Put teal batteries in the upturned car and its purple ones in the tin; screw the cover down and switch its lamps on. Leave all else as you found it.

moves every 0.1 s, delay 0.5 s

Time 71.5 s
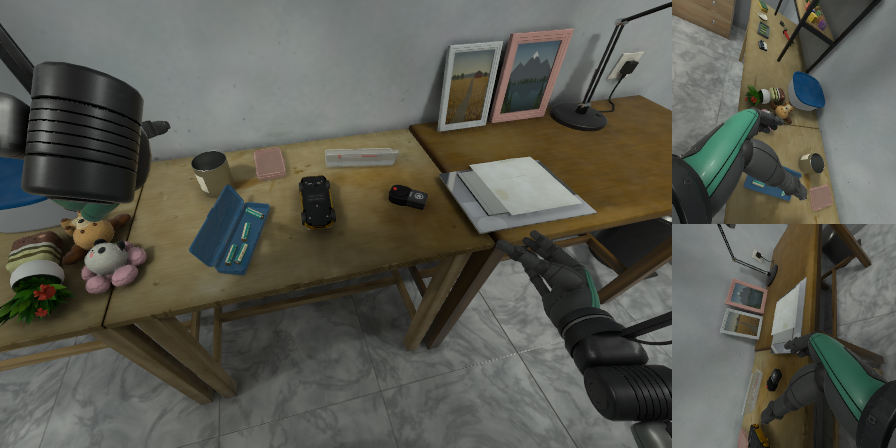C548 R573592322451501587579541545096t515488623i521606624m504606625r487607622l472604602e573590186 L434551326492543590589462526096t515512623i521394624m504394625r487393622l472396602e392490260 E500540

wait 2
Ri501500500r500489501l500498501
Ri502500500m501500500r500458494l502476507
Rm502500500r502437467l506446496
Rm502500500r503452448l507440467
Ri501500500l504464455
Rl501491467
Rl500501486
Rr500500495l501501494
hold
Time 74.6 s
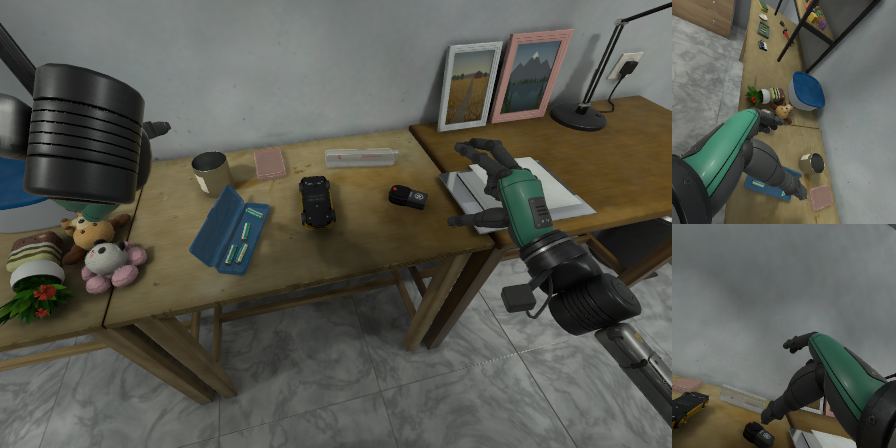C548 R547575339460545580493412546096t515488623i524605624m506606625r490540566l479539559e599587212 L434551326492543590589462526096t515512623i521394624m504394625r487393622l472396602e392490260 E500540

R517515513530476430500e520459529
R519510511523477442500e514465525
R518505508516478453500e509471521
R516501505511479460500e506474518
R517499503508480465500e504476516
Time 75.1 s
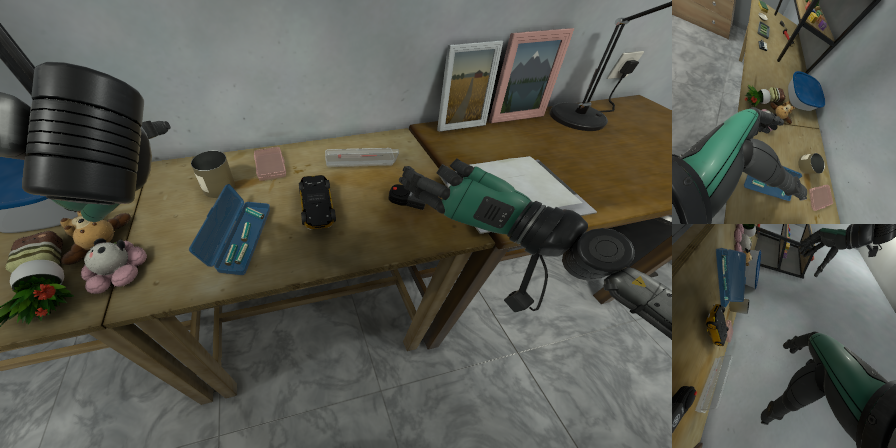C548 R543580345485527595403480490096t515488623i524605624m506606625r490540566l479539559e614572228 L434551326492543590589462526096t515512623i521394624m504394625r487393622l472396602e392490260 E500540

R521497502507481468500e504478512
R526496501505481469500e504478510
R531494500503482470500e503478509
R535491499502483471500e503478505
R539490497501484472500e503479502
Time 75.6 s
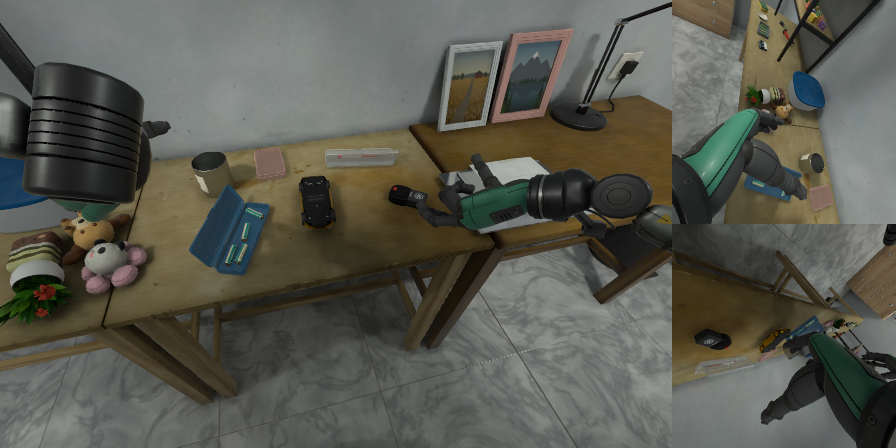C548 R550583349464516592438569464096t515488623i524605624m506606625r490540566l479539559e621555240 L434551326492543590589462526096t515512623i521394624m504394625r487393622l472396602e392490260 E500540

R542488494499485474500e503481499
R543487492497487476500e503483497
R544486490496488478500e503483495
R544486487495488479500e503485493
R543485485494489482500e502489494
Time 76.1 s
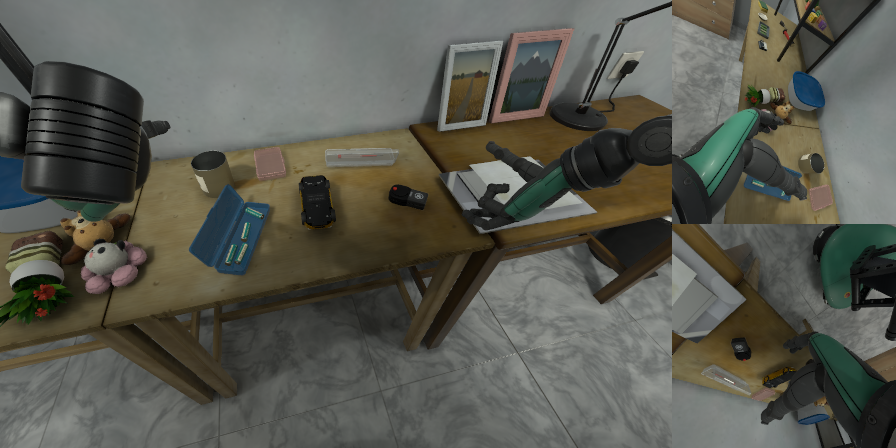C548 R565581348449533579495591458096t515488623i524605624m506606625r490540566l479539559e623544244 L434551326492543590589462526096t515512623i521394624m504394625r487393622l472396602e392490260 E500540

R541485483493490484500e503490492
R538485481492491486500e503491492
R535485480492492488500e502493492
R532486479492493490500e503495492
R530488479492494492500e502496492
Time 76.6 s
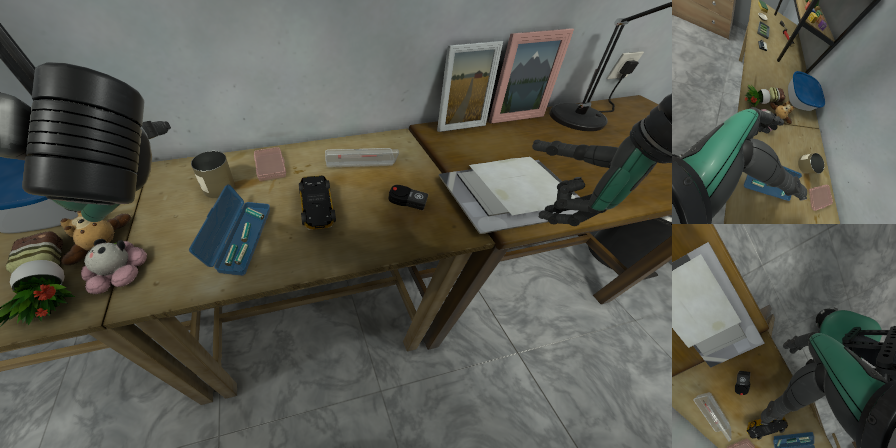C548 R587576342450558565540581457096t515488623i524605624m506606625r490540566l479539559e625535242 L434551326492543590589462526096t515512623i521394624m504394625r487393622l472396602e392490260 E500540

R527488479492494493500e501497492
R523490480492495495500e501498493
R519491481493495496500
R516492483493496497500
R514493484494496498500
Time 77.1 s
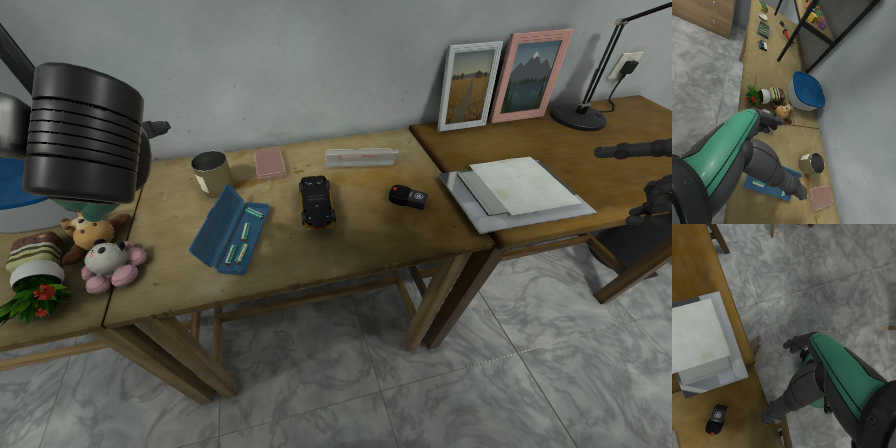C548 R606569331456576549562565455096t515488623i524605624m506606625r490540566l479539559e626530238 L434551326492543590589462526096t515512623i521394624m504394625r487393622l472396602e392490260 E500540

R512494486495497499500
R510496488496498499500
R507497491497498499500
R505498493497498500500
R503498496498499500500
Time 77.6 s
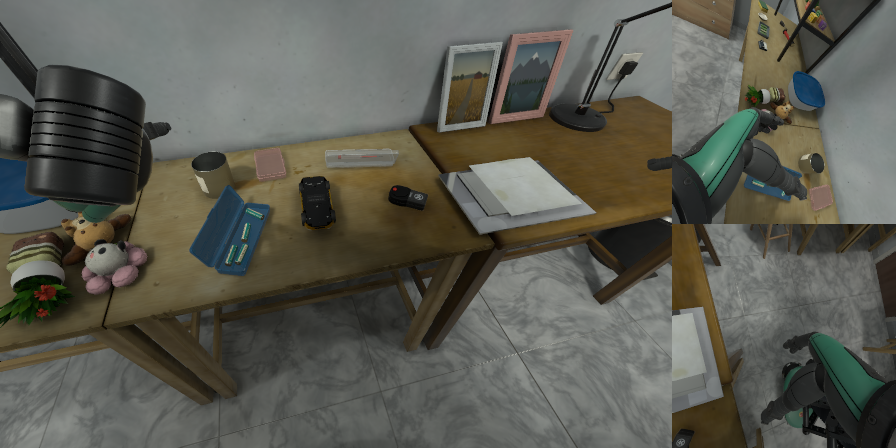C548 R616565321458584535570554453096t515488623i524605624m506606625r490540566l479539559e626530234 L434551326492543590589462526096t515512623i521394624m504394625r487393622l472396602e393490260 E500540

hold
hold
hold
R500503500 L500503500e503497499
R500510500e500509501 L500510501e508496498
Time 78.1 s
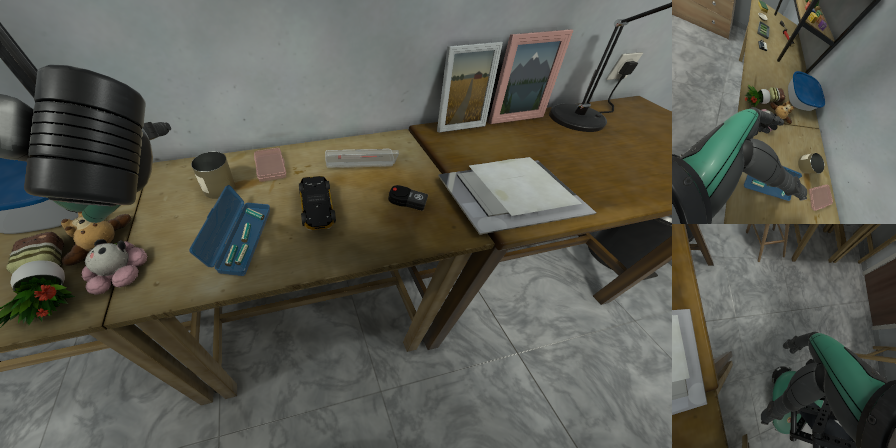C548 R621563316458586528573551453096t515488623i524605624m506606625r490540566l479539559e627529232 L434551326492543590589462526096t515512623i521394624m504394625r487393622l472396602e393490260 E500540

R500519501499500500500e500517502 L500519501499500500500e511501498
R500526501e500521501 L500526501e511507500
R500530501e500521500 L501530503499500500500e518502500
R500526501e500520499 L500530504498500500500e517506503
R500521500500500500500e500518500 L500530504498500500500e510514507
R500518500e500516500 L500532505497500500500e503523512
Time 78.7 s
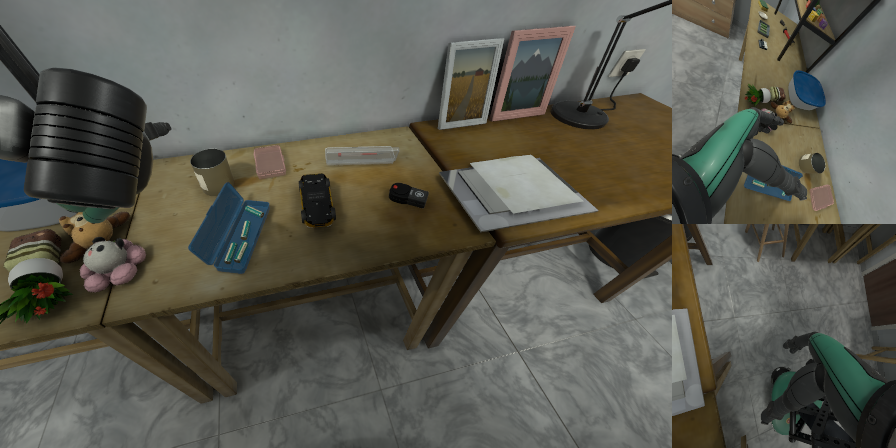C549 R621563315458587527573550453096t515488623i524605624m506606625r490540566l479539559e627528231 L434552326492543590589462526096t515512623i521394624m504394625r487393622l472396602e394487259 E500540

R499519499e500515499 L500533506496500500500e501526514
R500519500e499514498 L500535506496500500500e500528515
R500517500e499512498 L500534506496500500500e499528514
R500517499e498509497 L500536505496500500500e500529515
R500513499501500500500e497507496 L500529505497500500500e498528510
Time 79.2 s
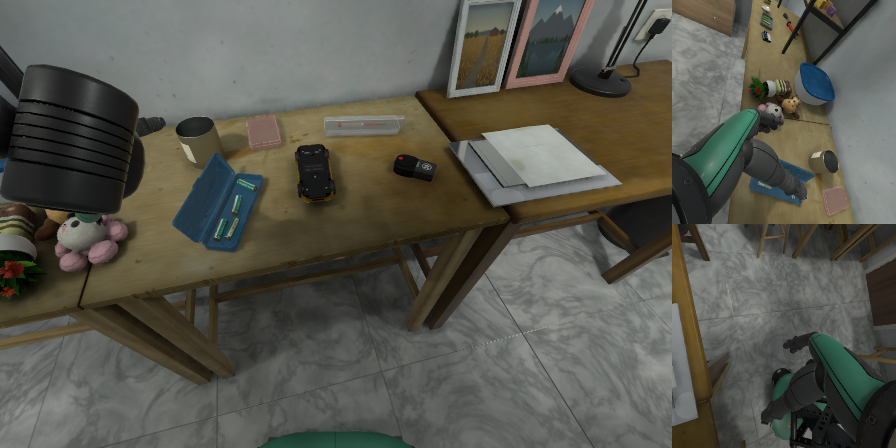C552 R621563309458587526573550453096t515488623i524605624m506606625r490540566l479539559e627525225 L434554321492546588589463527096t515512623i521394624m504394625r487393622l472396602e400477255 E500540

R500506499e496502496 L500519502e496522504
Re497497496
R500497498
hold
hold
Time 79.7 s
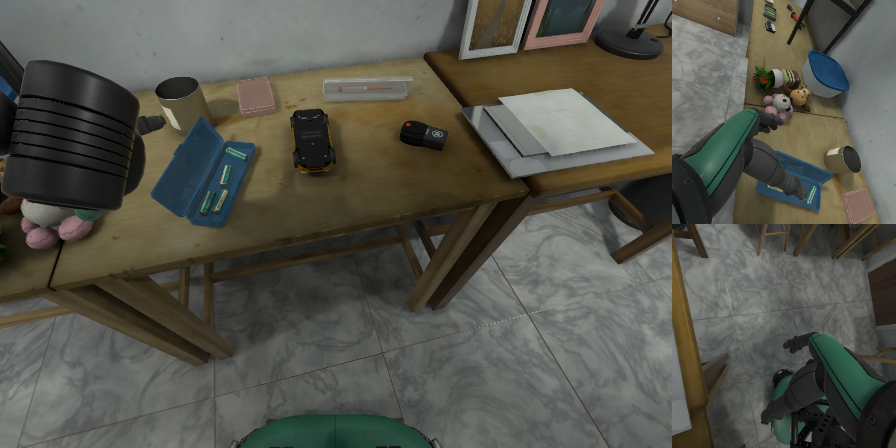C556 R621559303458587526573549453096t515488623i524605624m506606625r490540566l479539559e626517218 L434558318492552585589465530096t515512623i521394624m504394625r487393622l472396602e401477256 E500540

hold
L499501501
Lr500503501
Li501500500m501500500r500525500l501510505
Li502500500m502500500r501555484l504540505
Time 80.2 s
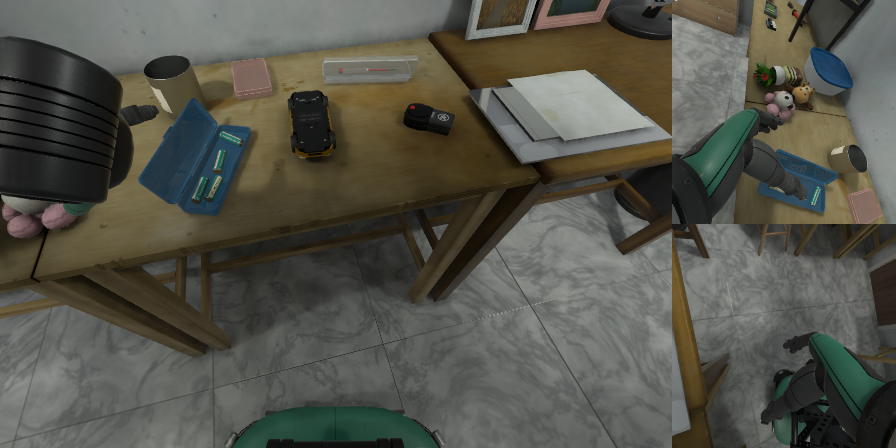C557 R621554300458587527573550453096t515488623i524605624m506606625r490540566l479539559e625512215 L434556316492552585589465530096t515512623i521394624m504394625r487393622l472396602e400478254 E500540

Li502500500r502557458l507562483
L500500500r502535448l506550456
Lr501511468l503521457
Ll500501478
Lr501500498l500499495
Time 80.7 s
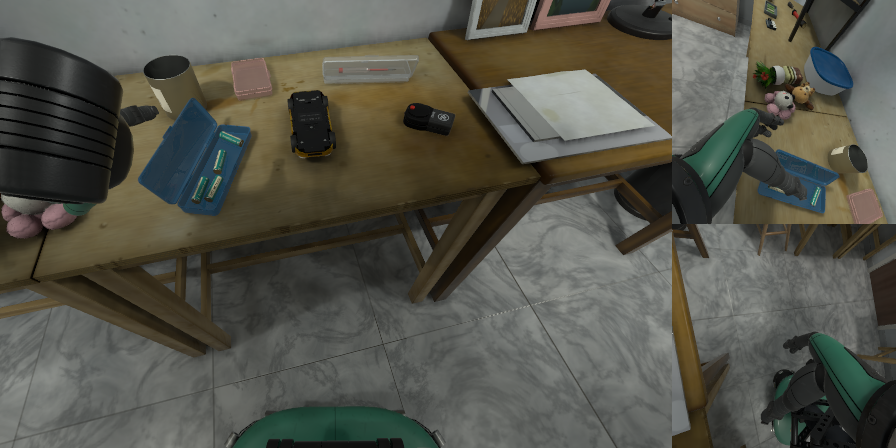C557 R621554300458587527573550453096t515488623i524605624m506606625r490540566l479539559e625512215 L434556316492552585589465530096t515512623i522395624m505394625r487412622l473403606e400478254 E500540

Lr501500498l501500498
L500502499499499498500r500500498l501500498
L501505497499497494500r500500498
L502509495498494489500r500500498l500500498e494503498
L505512492496491484500r500500498e492504496
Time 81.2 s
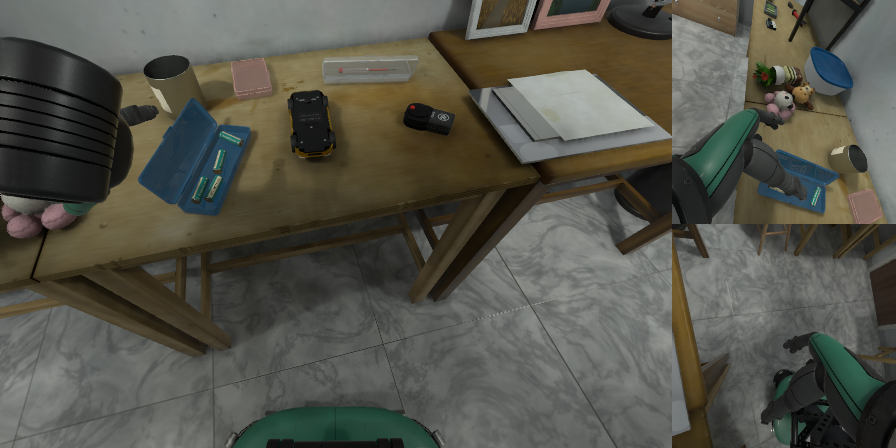C557 R621554300458587527573550453096t515488623i524605624m506606625r490540566l479539559e625512215 L434556316492553585589465530096t515512623i523394624m506394625r490460570l479461563e400478254 E500540

R500500500 L508515489495488478500e489506493
L513518486494485472500e484510490
L519518485494482466500e481513488
L527516484492478461500e479516488
L536511483491474456500e478519487
L544505483488471452500e477522486
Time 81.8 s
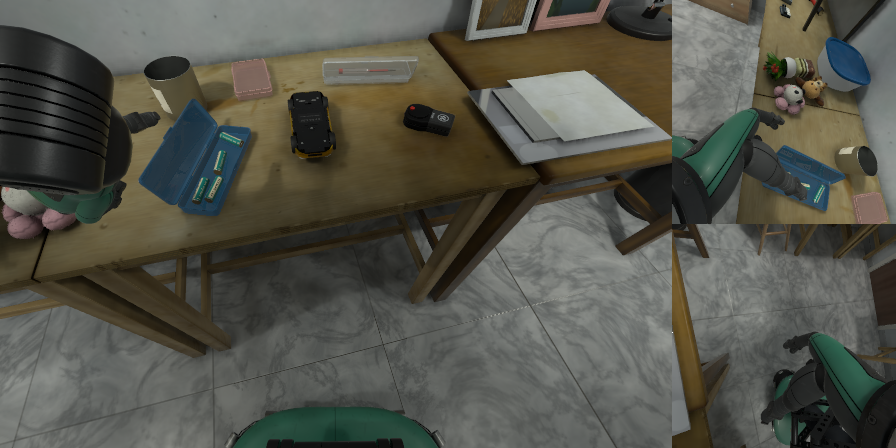C557 R621555300458587527573550453096t515488623i524605624m506606625r490540566l479539559e625512215 L435560314493556582581455538096t515512623i523394624m506394625r490460567l479461560e398479254 E500540

L550497485486467449500e476525486
L553487488482464447500e478528488
L553476493479461446500e479530488
L549465501475458445500e480532488
L541455511471456444500e481534487
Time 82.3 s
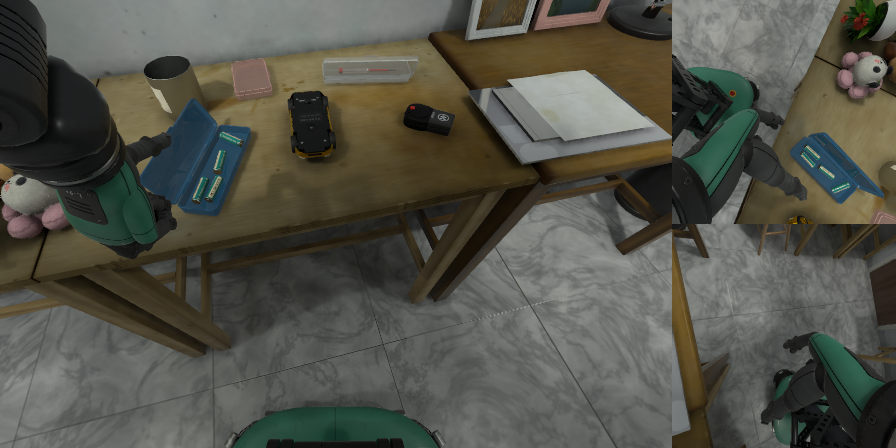C557 R621555300458587527573550453096t515488623i524605624m506606625r490540566l479539559e625512215 L446568306503568574525428565096t515512623i523394624m506394625r490460567l479461560e389485248 E500540

L528448522468456444500e483534486
L512445532465456445500
L495446540463456446500
L479452545462458447500
L465462547461460449500
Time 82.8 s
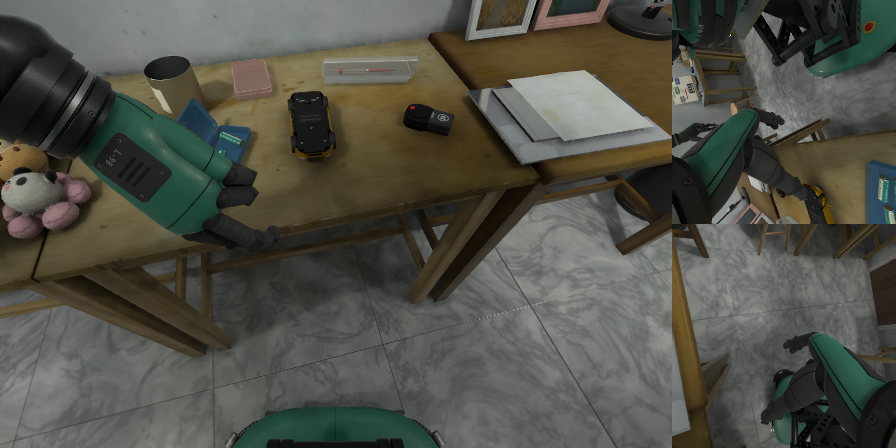C557 R621555301458587527573550453096t515488623i524605624m506606625r490540566l479539559e625512215 L473561300525577558428475564096t515512623i523394624m506394625r490460567l479461560e379498243 E500540

L454473545462464451500
L448483541463467453500
L445494535465470456500
L446502528467473459500
L450510521470477463500e499524485
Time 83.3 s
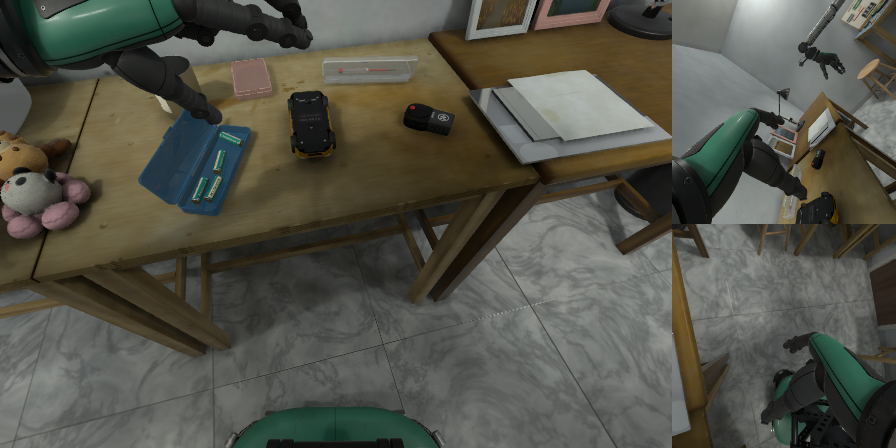C557 R621555300458587527573550453096t515488623i524605624m506606625r490540566l479539559e625512215 L479534315558570542430569482096t515512623i523394624m506394625r490460567l479461560e372514236 E500540

L455513516474481467500
L461515511478484472500
L469515507482487478500
L477514504486490483500
L485510502490493488500
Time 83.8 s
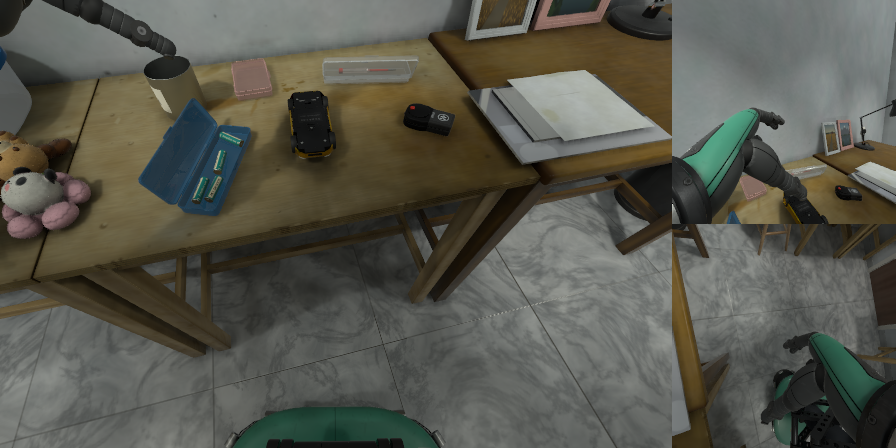C557 R621555300458587527573550453096t515488623i524605624m506606625r490540566l479539559e625512215 L455526335579542545516556419096t515512623i523394624m506394625r490460567l479461560e370529228 E500540

L492505501494496494500
L497501500
hold
L500500500500500500500
hold
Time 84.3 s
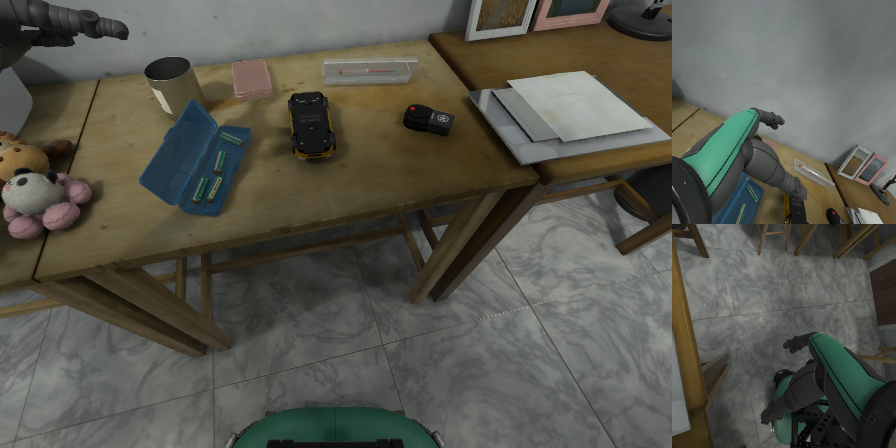C557 R621555301458587527573550453096t515488623i524605624m506606625r490540566l479539559e625512215 L437533342581522554554508416096t515512623i523394624m506394625r490460567l479461560e370537222 E500540

hold
E497490
E489469
E481446
E477438
E482451
hold
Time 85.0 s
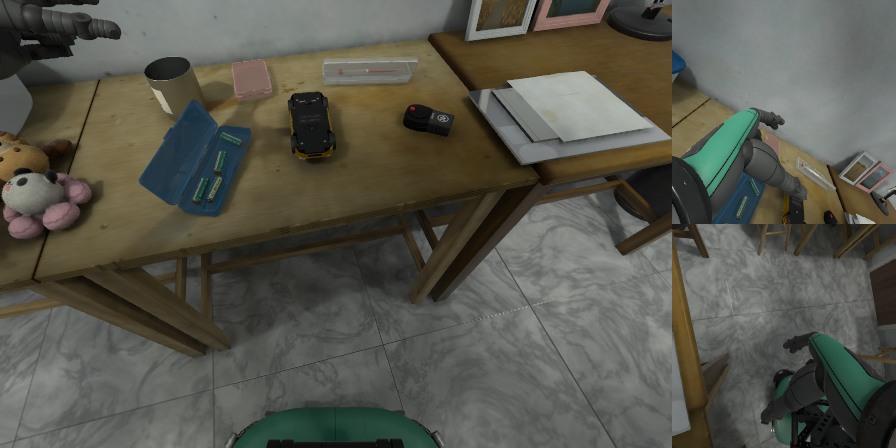C557 R621555301458587527573550453096t515488623i524605624m506606625r490540566l479539559e625512215 L435534342580521556557500418096t515512623i523394624m506394625r490460567l479461560e370538222 E500540

hold
hold
hold
hold
hold
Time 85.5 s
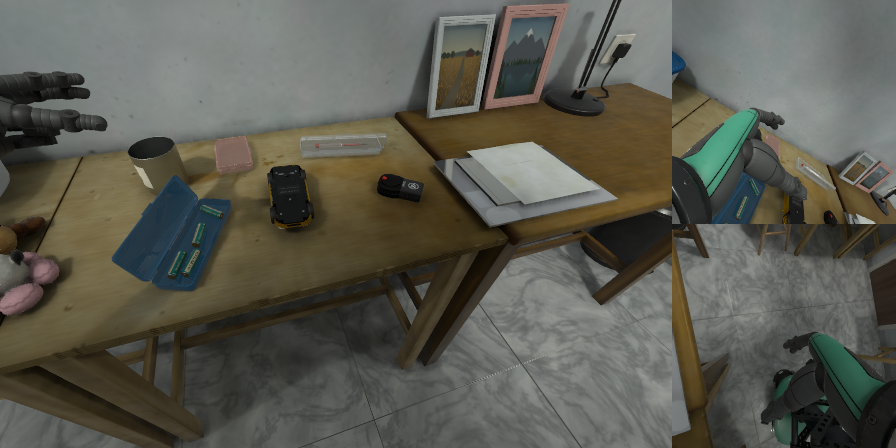C545 R615559306456587524576550458096t515488623i524605624m506606625r490540566l479539559e626517221 L427539334576521562563500422096t515512623i523394624m506394625r490460567l479461560e371542209 E495527

hold
B503501507
B509503519
B517506535
B524509548
B529512561
B533514570
B536515576
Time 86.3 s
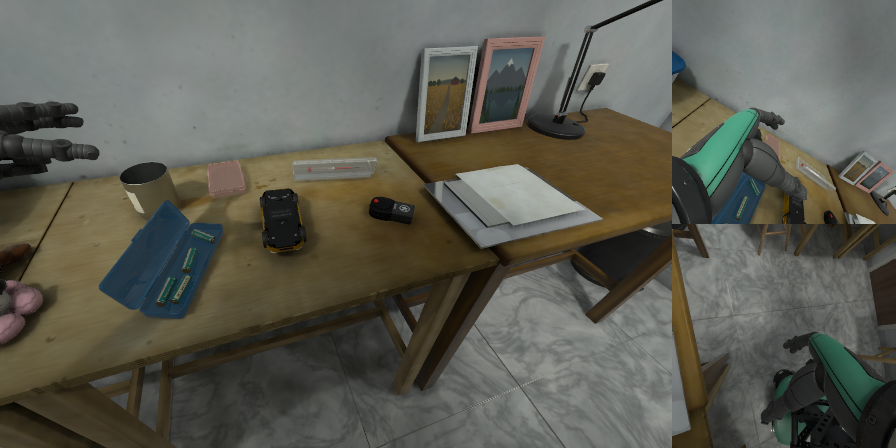C542 R614560307456587523577550460096t515488623i524605624m506606625r490540566l479539559e625518223 L425539332575521563564500423096t515512623i523394624m506394625r490460567l479461560e371543207 E494525

B537515579
B537515578
L500500499 B535515574
B532513566
B527511557
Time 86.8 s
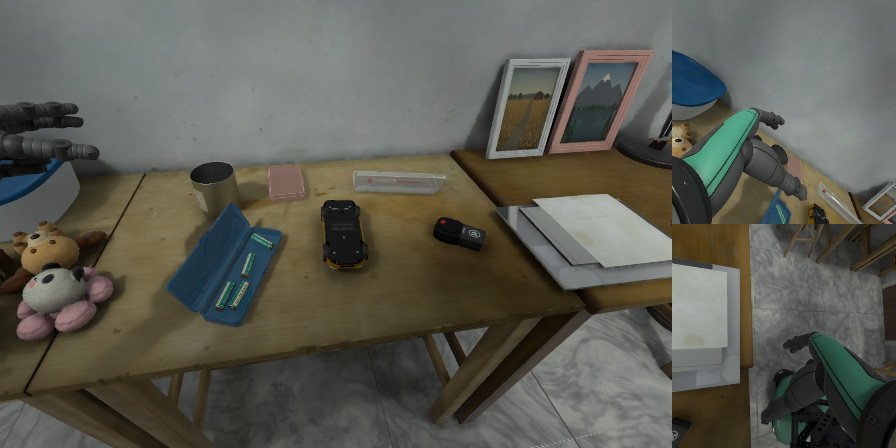C542 R614560307456587523577550459096t515488623i524605624m506606625r490540566l479539559e625518222 L425539332575521563564500423096t515512623i523394624m506394625r490460567l479461560e371543207 E494525

B521508544
B513505529
hold
hold
hold
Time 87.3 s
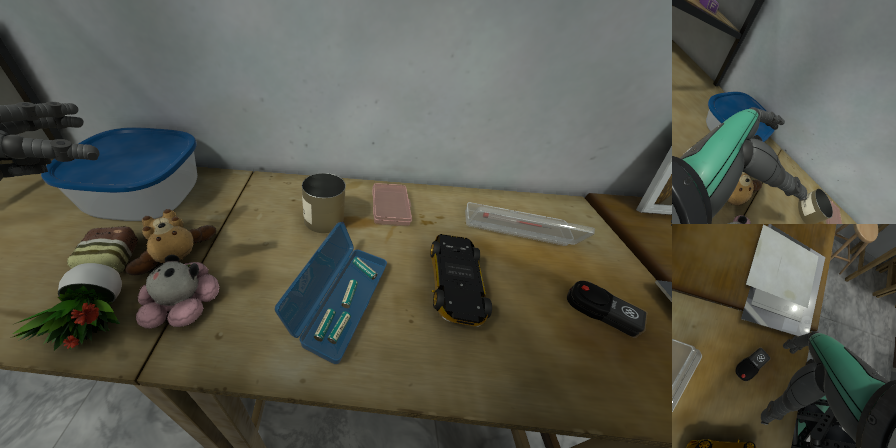C542 R614560307456587523577550459096t515488623i524605624m506606625r490540566l479539559e626518222 L425540332575521563564500423096t515512623i523394624m506394625r490460567l479461560e372543206 E494525

hold
hold
hold
hold
hold
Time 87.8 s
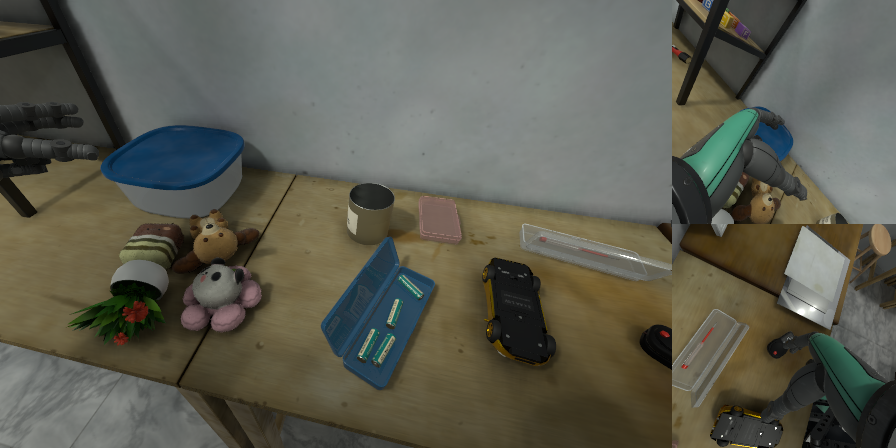C542 R614560307456587523577550459096t515488623i524605624m506606625r490540566l479539559e626518222 L425540332575521563564500423096t515512623i523394624m506394625r490460567l479461560e371543207 E494525

Re499496499
Re497488498
Re495480497
Re493475497
Re491472497
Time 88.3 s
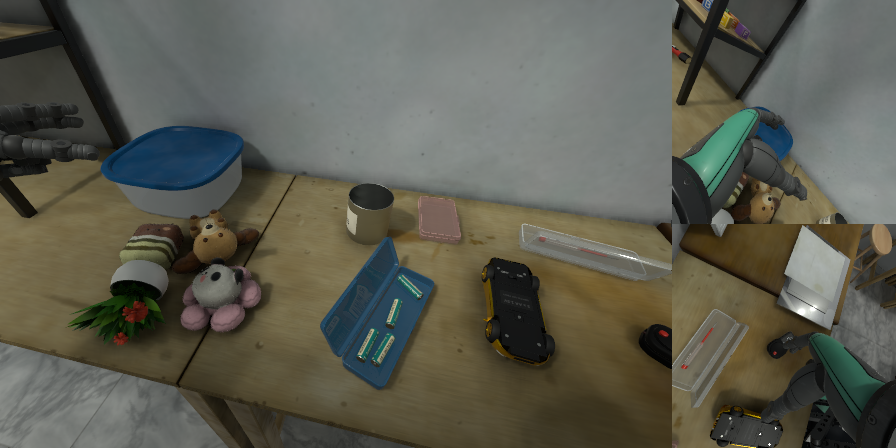C542 R614560307456587523577550459096t515488623i524605624m506606625r490540566l479539559e626518222 L425540332575521563564500423096t515512623i523394624m506394625r490460567l479461560e371543207 E494525

Re489471498
Re488470498
Re486469500
R499500506499500498500t500504501i500493501m500496500e487474508
R498503520497499494500i500492501m500495500e493490527
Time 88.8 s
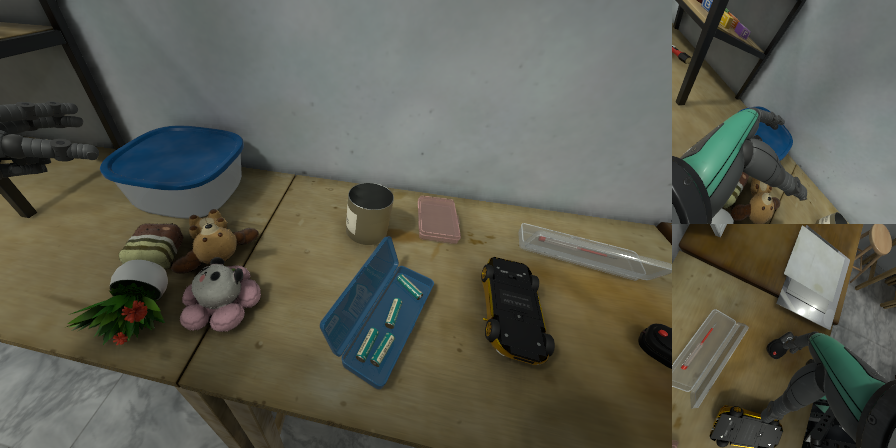C542 R614560307456587523577550459096t515488623i524605624m506606625r490540566l479539559e624511221 L425539332575521563564500423096t515512623i523394624m506394625r490460567l479461560e371543207 E494525

R497506534496498491500t500504501i500493500m500495500e493496543
R496508542495498489500t500506501m500495500e486493553
R495508546495498487500i500499500m500495500
R494508549494498486500t500507501i500497501m500497500
R493509553494497485500t500501499i500500501m500498500e462497566
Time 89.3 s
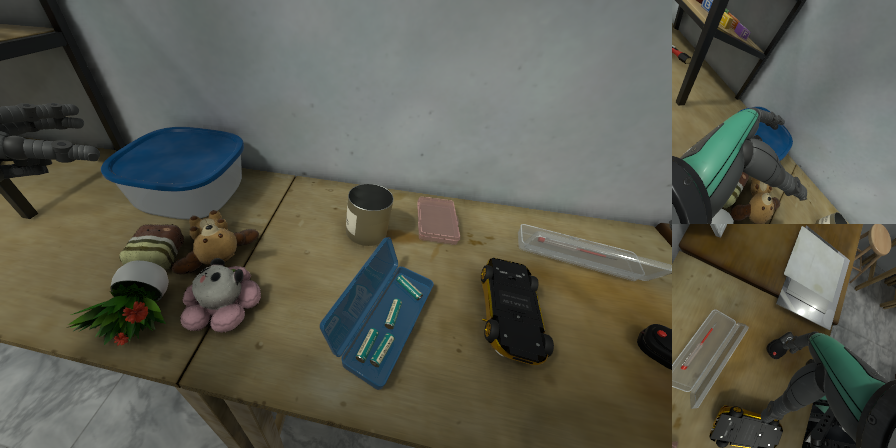C542 R614560308457587523577549459096t515489623i524603625m506605625r490540566l479539559e618497222 L425540332575521563564500423096t515512623i523394624m506394625r490460567l479461560e371543207 E494525

R493513553494497485500t500504500i500498500m500497500e463510564
R495520545495498487500t500498499i500502499m500499500e471522553
R498526534497499489500e480528541
R501529523498499492500t500498500i500502500m500501500e489530529
R503529517499499494500e494529521
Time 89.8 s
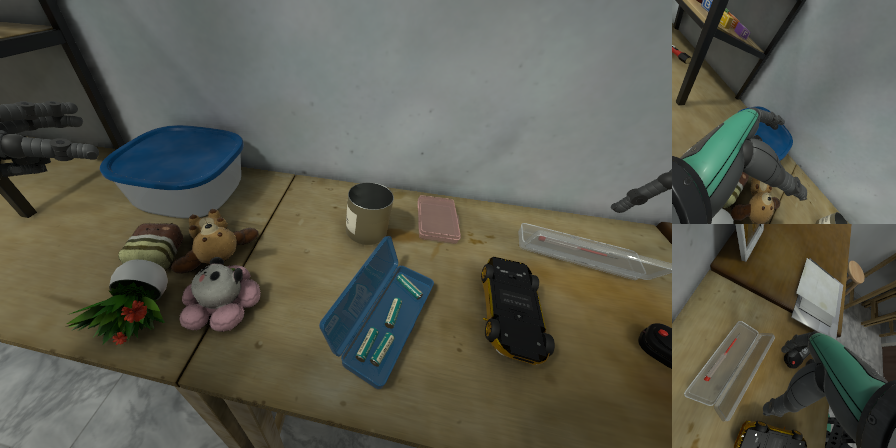C542 R613564327474596512586529458084t515497625i524595625m506597625r490540566l479539559e609492249 L425539332575521563564500423096t515512623i523394624m506394625r490460567l479461560e371543207 E494525

R504531514499500495500e494529518
R503528512499500495500
R502517507
hold
hold
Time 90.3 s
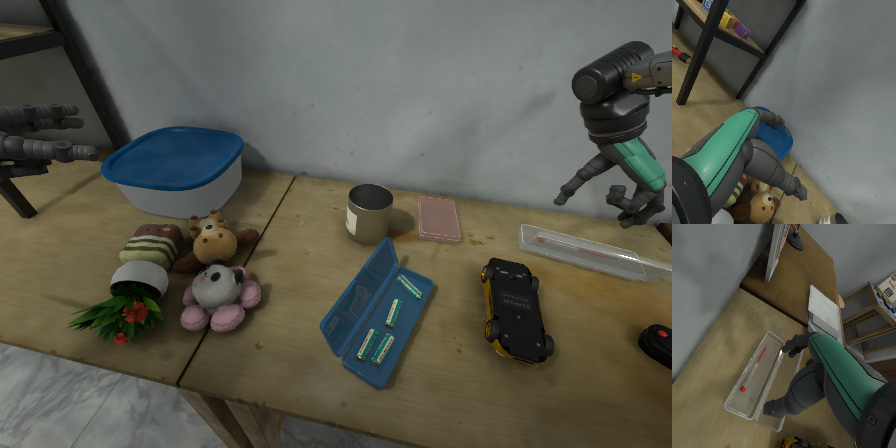C542 R612575347494600502591506459084t515497624i524597625m506596625r490540566l479539559e595503275 L425540332575521563564500423096t515512623i523394624m506394625r490460567l479461560e371543207 E494525

hold
R501509499
R501518499
R501522498
R500518499
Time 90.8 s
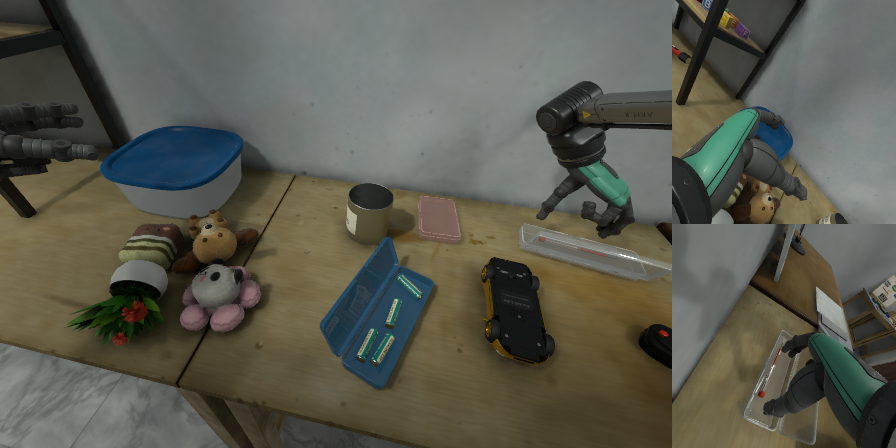C542 R613586352500600500591500460084t515497625i524597625m506596625r490540566l479539559e592512281 L425540332575521563564500423096t515512623i523394624m506394625r490460567l479461560e371543207 E494525

R500514499
R500510500
R500509500
R500509500
hold
